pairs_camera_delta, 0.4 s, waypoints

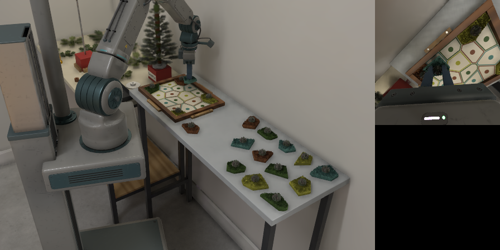R 9 -214 1713, 0 83 56, -5 55 -83, 21. Camera 1621, -1 -83 -55

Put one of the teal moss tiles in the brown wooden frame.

position x=+1 y=+11 z=+7 rotation rx=+0.1 ry=+0.4 rz=+0.3 grip=-3
